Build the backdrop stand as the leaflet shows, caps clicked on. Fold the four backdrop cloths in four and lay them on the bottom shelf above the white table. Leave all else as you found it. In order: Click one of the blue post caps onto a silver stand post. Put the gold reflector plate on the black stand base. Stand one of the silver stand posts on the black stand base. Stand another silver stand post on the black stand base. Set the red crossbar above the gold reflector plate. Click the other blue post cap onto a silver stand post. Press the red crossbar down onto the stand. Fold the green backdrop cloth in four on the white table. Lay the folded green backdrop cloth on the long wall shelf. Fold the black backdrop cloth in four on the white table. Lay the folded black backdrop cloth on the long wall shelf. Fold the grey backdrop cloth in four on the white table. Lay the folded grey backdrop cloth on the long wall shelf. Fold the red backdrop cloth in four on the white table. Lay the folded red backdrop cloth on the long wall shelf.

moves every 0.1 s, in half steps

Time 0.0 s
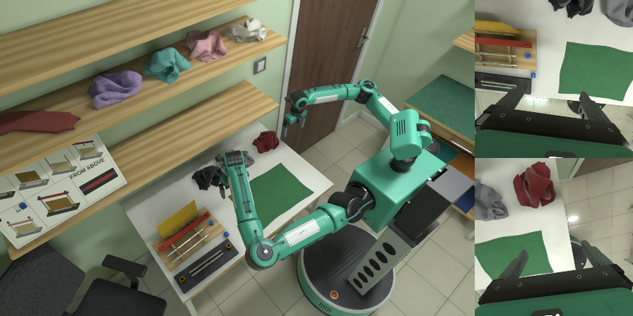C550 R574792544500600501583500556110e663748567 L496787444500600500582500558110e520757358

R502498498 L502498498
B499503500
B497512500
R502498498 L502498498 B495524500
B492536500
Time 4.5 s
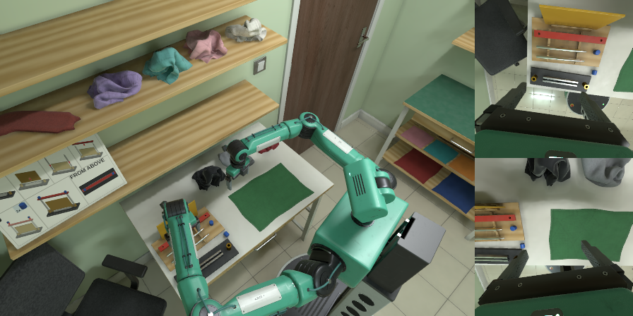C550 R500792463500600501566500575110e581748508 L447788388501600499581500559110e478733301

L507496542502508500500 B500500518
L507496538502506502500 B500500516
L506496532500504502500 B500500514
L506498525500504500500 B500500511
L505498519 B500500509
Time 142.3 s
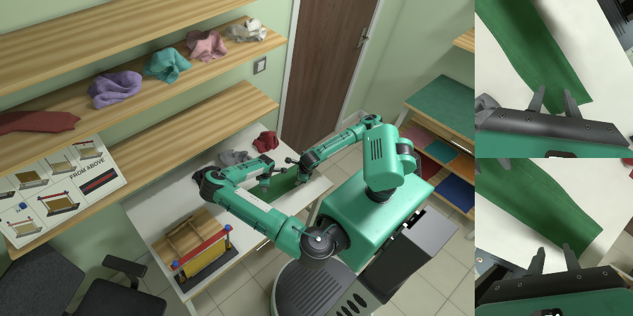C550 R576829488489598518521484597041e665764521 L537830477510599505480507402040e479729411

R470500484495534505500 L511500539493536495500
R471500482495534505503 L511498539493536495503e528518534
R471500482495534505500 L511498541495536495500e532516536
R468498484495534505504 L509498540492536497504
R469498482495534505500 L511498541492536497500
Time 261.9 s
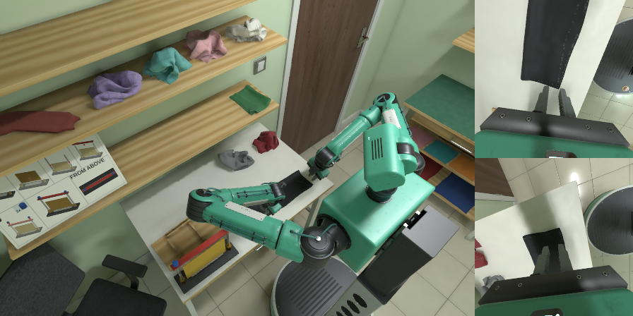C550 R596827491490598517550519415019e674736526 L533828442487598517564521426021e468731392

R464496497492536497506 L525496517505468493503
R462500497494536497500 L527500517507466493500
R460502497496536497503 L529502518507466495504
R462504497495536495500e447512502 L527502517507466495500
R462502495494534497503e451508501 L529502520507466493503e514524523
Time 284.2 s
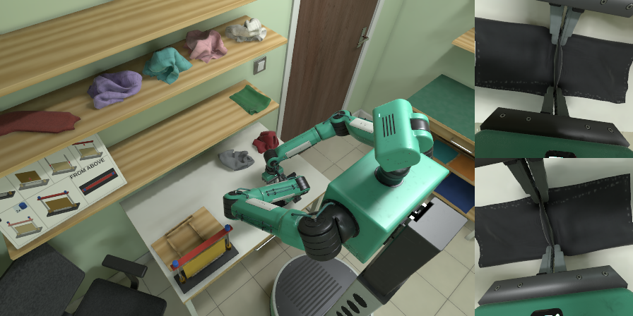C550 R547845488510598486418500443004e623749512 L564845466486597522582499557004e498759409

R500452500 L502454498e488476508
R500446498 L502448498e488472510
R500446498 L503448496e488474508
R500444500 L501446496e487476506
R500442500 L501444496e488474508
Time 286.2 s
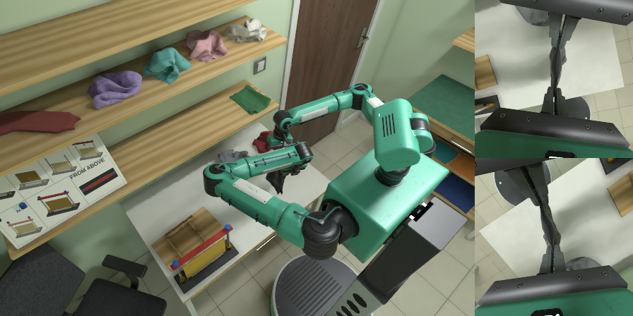C550 R546783490492598482403488477004e639721525 L554783465482595524596512523004e482720412

R495444505498534512500 L466444498496532511500e479446482
R495444505496534511500 L468444498496534511500e476448477
R497446506496532511500 L468444498498534512500e478446476
R493446503498532512500e521474506 L466444498498532512500
R489446502502532513500e517472505 L464446499500530512500
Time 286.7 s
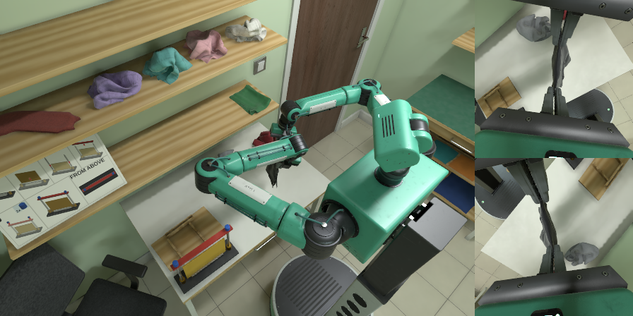C550 R545769492477596484403478507004e646715527 L545769465480594527597523493004e476706406

R486446499505532515500 L461446503503530515500
R484450497509530518500 L460450505507528519500
R480450496511528520500 L458450507511528520500
R480450496511528520500 L460450507511528520500
R481452494509528520500 L458450507511528520500
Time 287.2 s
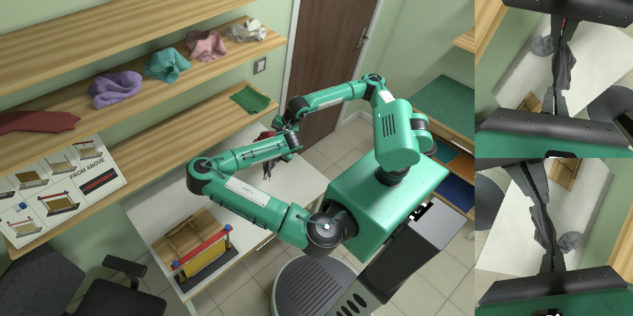C550 R540756492459591499413461530004e648710528 L534756467474588539587539471004e471695397

R481452494511528520500 L458450509511528520500
R480450496511528520500 L458450509511528518500
R480448496511528520500 L460450507511528518500
R482450497511528518500 L460450507511528520500
R482450497511528518500e472482497 L462450507511528520500
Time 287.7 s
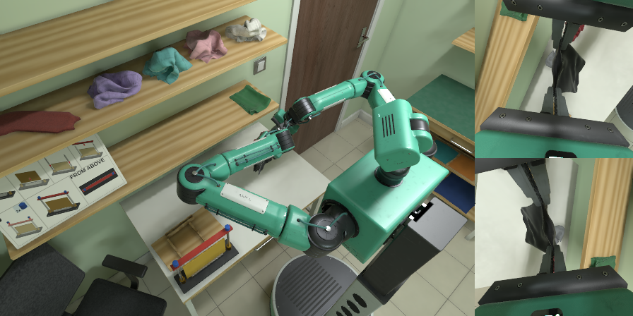C550 R535743492446582519431444545004e644706527 L523743469471579554569557455004e467688384

R484448497511528520500e469482494 L462448507511528520500
R484448497511528520500e466502496 L462450507511528518500
R482448497513528521500e453550491 L462448509511528518500
R481448503513528521500e442590483 L461448513511526520500
R479444514514522521500e452574483 L462442521514520521500
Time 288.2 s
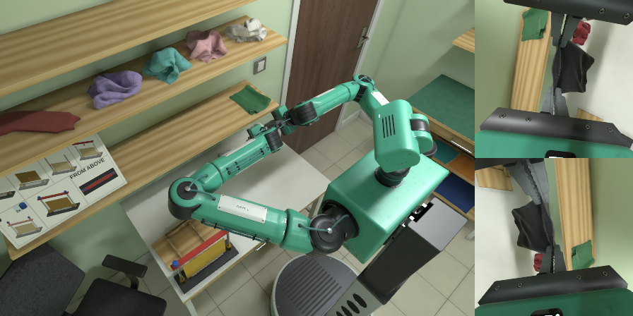C550 R530731491440570539452430553004e633713525 L514732472473569567548570447004e463684369

R475436528520514522500e471524491 L464436530520512522500
R470430539526508523500e486488497 L464430540524506523500
R467426545528504523500e496478501 L465426547526504523500
R467424549528502523500e502478502 L465424548528504523500
R467426549529502521500e502478502 L465426547529502521500
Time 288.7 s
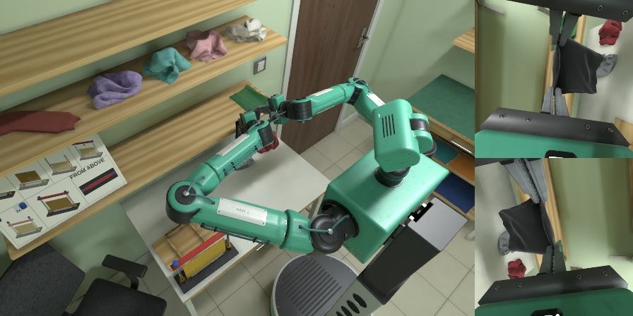C550 R521712501432545558475411539004e629712524 L502713483467546583525589461004e463681366

R473440538523502518500e498482500 L473438538523502518500
R481456527516502513500 L481456527518500513500
R492476513509500508500 L492476513
R499490504 L499490504504500503500
hold
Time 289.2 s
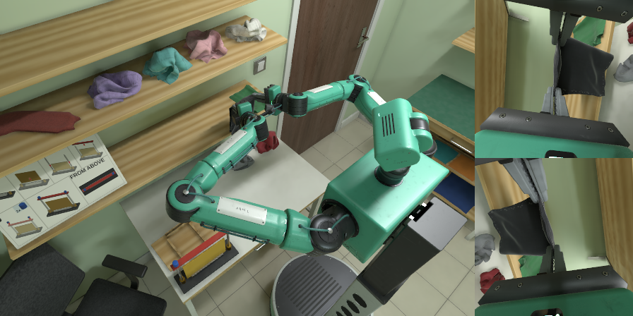C550 R516702508428531563484405528004e629709524 L497703489463531588516595473004e463681366

hold
hold
hold
R504500499
L504498499
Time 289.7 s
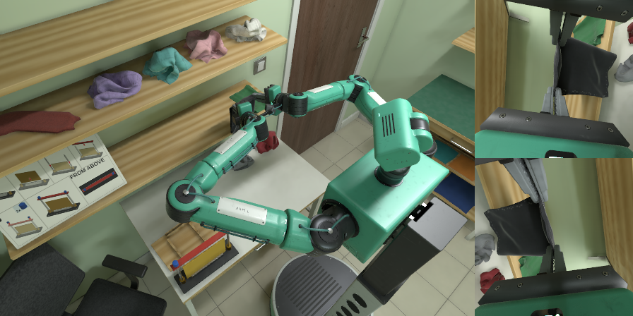C550 R516702507428531563484405528004e629709524 L497703489463531588516595473004e463681366

hold
L505498497
hold
hold
hold
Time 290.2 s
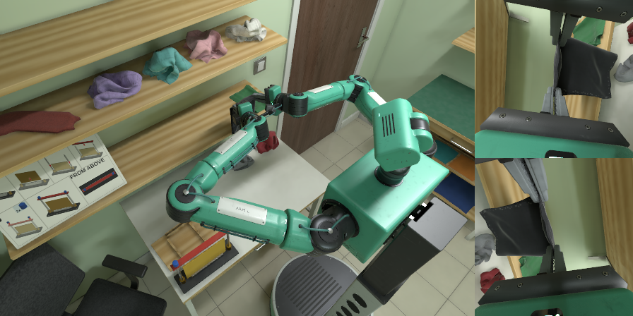C550 R517703507428531563484405528004e629709524 L497703489463531588516595473004e463681367

hold
hold
hold
hold
hold
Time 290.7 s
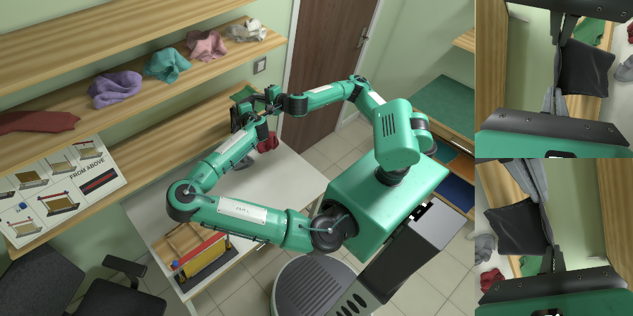C550 R516703508428531563484405528004e629709524 L497703489464531588516595473004e463681367

hold
hold
hold
hold
hold
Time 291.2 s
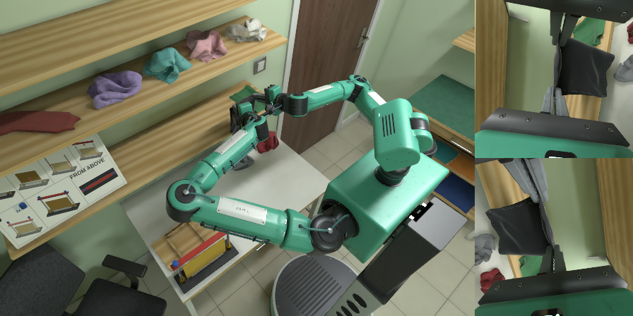C550 R516703507428531563484405528004e629709524 L497703489464531588516595473004e463681367

hold
hold
hold
R502498500502500502500 L502498502
R494498513 L494498513502500500500
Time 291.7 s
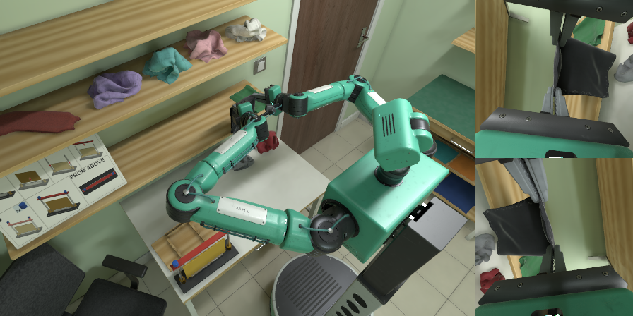C550 R516702508428530563484405528004e629709524 L497703489463531588516595473004e463681367

R482498529504500503500 L482498529504500503500
R469498549506500503500 L469498549505500505500e504508525
R458500563507500505500e496504499 L460498564505500505500e506508534
R455498569507500505500e494504499 L455498569507500505500e505514538
R457496567507500507500e491506496 L455496567507500505500e507514540
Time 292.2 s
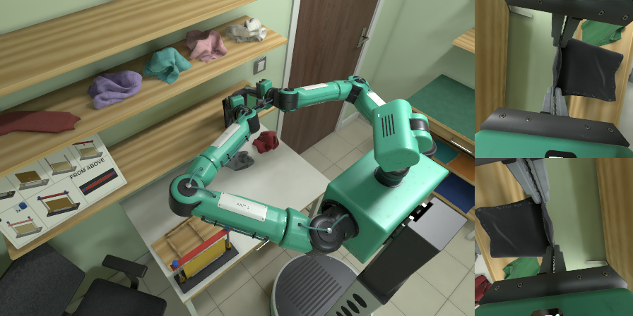C550 R507703521428526564487404524004e629710524 L488703503463527589513596477004e464683373

R458496563505500505500e487506496 L456498561505500505500e507512538
R459498560505500505500e481504494 L459496558504500503500e509510538
R459498556 L461496556504500503500e509510538
R460500552 L462498552e511508539
R462498552500500500500 L462500550
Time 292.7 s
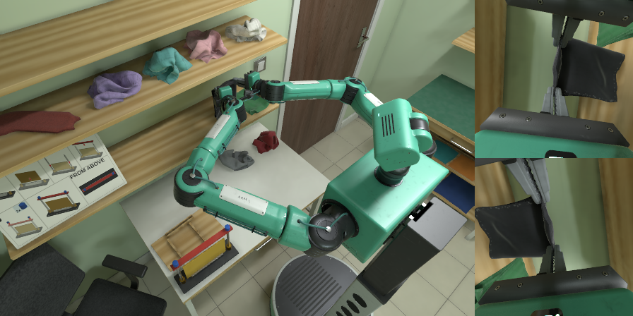C550 R496703537427522565490403521004e624711523 L477704519462523590511597479004e466685382

R462500550 L460498550
R462498550 L462496550
R462500550e468498486 L462496550
R462500550e460490485 L462498550
R462500550 L462498550
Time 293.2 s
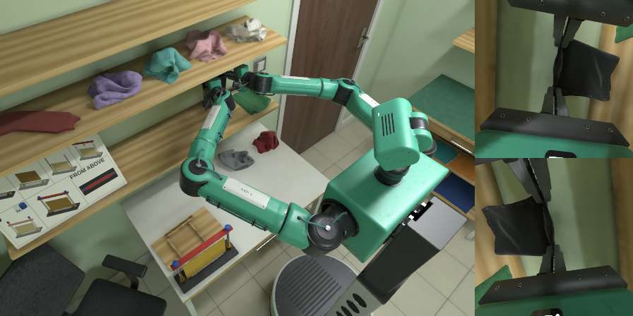C550 R485703551427522565489403521004e616709519 L466704532462523590511597479004e470686392

R462500550 L460500550
R463500548 L463496546
R473506538498500500500 L473504536500500500500
R486514522496500497500 L484512521498500498500
R505520493495500495500 L505520495493500495500e507494507
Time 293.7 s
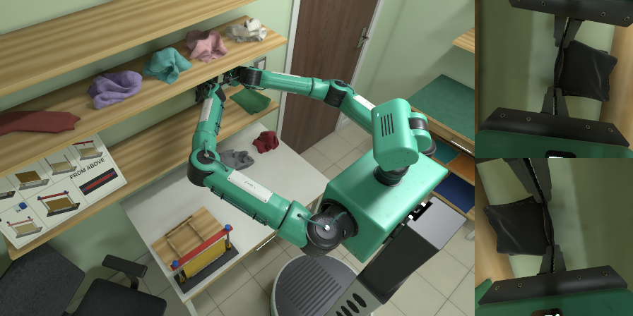C550 R476706562427524564488403523004e608709515 L457707544462525589512597478004e475687401

R526526470491500494500e513504506 L524526470491500492500e496490489
R539528452489500492500e528508513 L538528450489500492500
R545530445490500490500e532512514 L545532445487500492500
R544534447488500490500e524512513 L542534447487500492500
R539540452488500490500e521514510 L537544452488498490500
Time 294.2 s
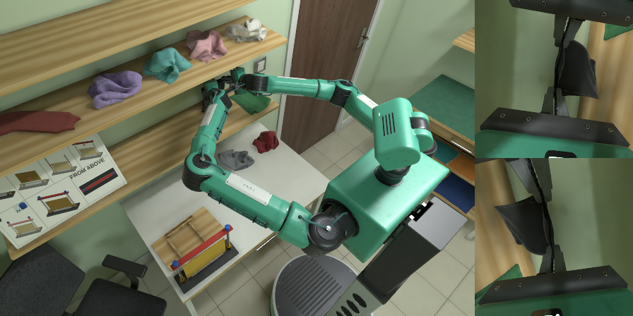C550 R485714551429535562481407531004e615711519 L465714533465536586519593469004e471684394

R535540455487500492500e519514508 L534544457488500490500
R534544457487500492500 L532544457487500492500
R536546456487500492500 L535546455487500492500
R536546458490500490500 L534544457489500492500
R528536467491500492500 L528536467491500492500
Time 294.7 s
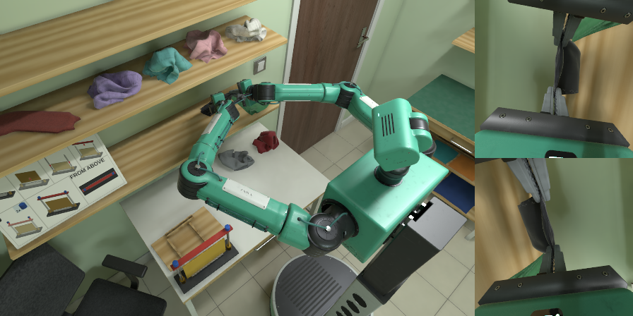C550 R493726540433547557474412541004e621715521 L474726522468547582526588460004e468686388

R521526475493500495500 L519528475493500495500
R512512488 L510516488
L505504495
hold
hold
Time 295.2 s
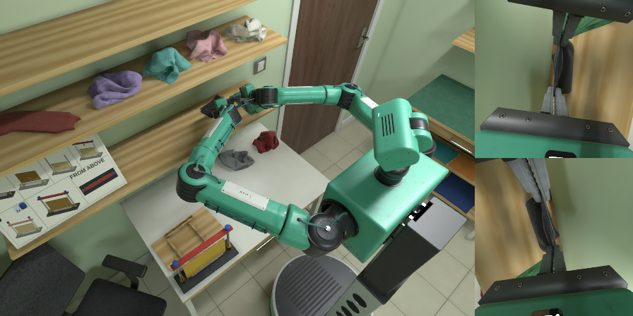C550 R496730537434550556472414543004e623717521 L476730519469550581528586457004e468687386

hold
R502498498
hold
R502496498
R502496498
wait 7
R507506493496500497500 L508506491496500497500
R513518484495500495500e502502500 L513518484495500495500
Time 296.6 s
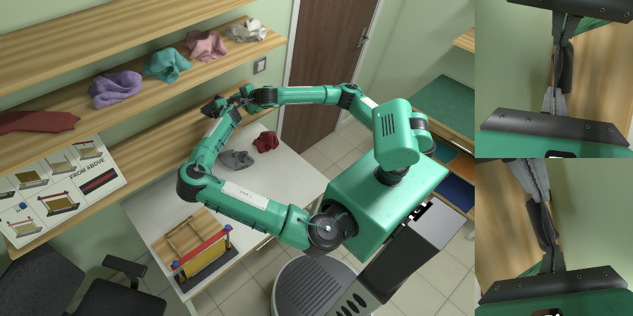C550 R496730537434551555471415544004e623717521 L477731518470551580529585456004e468687386

R521530475493500495500e504508501 L518530477493500495500
R523538472491500492500e508512501 L521538471491500494500
R525540472489500492500 L522540469489498492500
R523538472489500492500 L521538473489498492500e500506502
R520534477491502492500 L518534477491500494500e500504502
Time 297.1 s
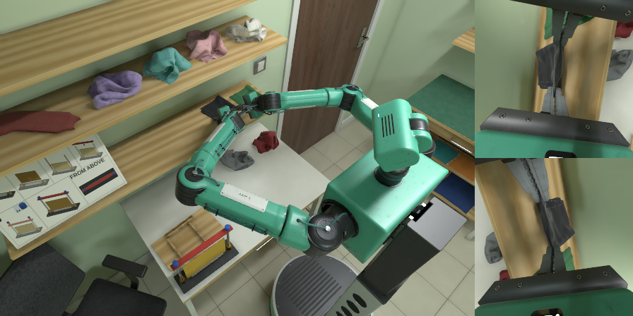C550 R500739531437558552467420550004e625720522 L481739513472558576534580451004e467688385

R516530481493500495500 L516530481493500495500e500506502
R513524486494500497500 L511524484
R510516490496500497500 L508516489496500497500
R507506495
hold
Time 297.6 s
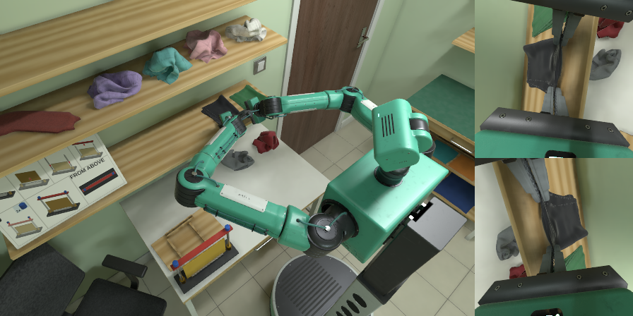C550 R503745527439563549464424554004e626722522 L484746509475563573537576447004e466690384

hold
L502498498
R502498498500500500513 L502498498500500500512
hold
hold
hold
